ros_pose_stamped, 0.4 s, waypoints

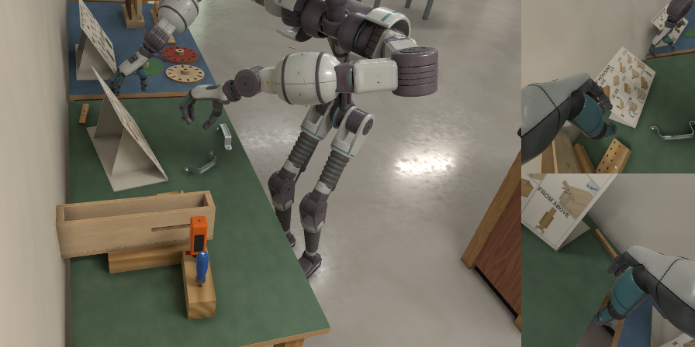R 533 -658 863, -3 -15 -99, 98 -22 0, 102, tips 22 -2 154, 30 118 155, 6 122 154. L 685 -26 1081, 11 -19 -98, -47 85 -22, 31, tips 21 -32 153, 30 -84 155, 6 -83 154. Base. Camera 1559 976 1888, -62 -51 -60, -70 70 13
right_pose: {position: {x: 0.5328, y: -0.6582, z: 0.8631}, orientation: {x: 0.778, y: 0.623, z: -0.058, w: 0.048}}
right_gripper: {position: 0.1017}
right_thumb: {thumb_x: 0.0217, thumb_y: -0.0020, thumb_z: 0.1536}
right_index: {index_x: 0.0296, index_y: 0.1181, index_z: 0.1548}
right_middle: {middle_x: 0.0057, middle_y: 0.1221, middle_z: 0.1545}
left_pose: {position: {x: 0.6850, y: -0.0260, z: 1.0805}, orientation: {x: -0.248, y: 0.963, z: -0.106, w: 0.028}}
left_gripper: {position: 0.0307}
left_thumb: {thumb_x: 0.0211, thumb_y: -0.0322, thumb_z: 0.1534}
left_index: {index_x: 0.0300, index_y: -0.0837, index_z: 0.1547}
left_middle: {middle_x: 0.0058, middle_y: -0.0830, middle_z: 0.1544}
base: {forward: 0.0000, left: 0.0000, turn_left: 0.000}

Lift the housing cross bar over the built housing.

right_pose: {position: {x: 0.6302, y: -0.6758, z: 0.8765}, orientation: {x: 0.853, y: 0.520, z: -0.034, w: 0.028}}
right_gripper: {position: 0.0709}
right_thumb: {thumb_x: 0.0215, thumb_y: 0.0145, thumb_z: 0.1535}
right_index: {index_x: 0.0295, index_y: 0.1007, index_z: 0.1547}
right_middle: {middle_x: 0.0057, middle_y: 0.1041, middle_z: 0.1545}
left_pose: {position: {x: 0.6860, y: -0.0259, z: 1.0799}, orientation: {x: -0.248, y: 0.963, z: -0.107, w: 0.027}}
left_gripper: {position: 0.0310}
left_thumb: {thumb_x: 0.0212, thumb_y: -0.0323, thumb_z: 0.1534}
left_index: {index_x: 0.0299, index_y: -0.0844, index_z: 0.1551}
left_middle: {middle_x: 0.0058, middle_y: -0.0834, middle_z: 0.1546}
base: {forward: 0.0001, left: 0.0000, turn_left: 0.000}
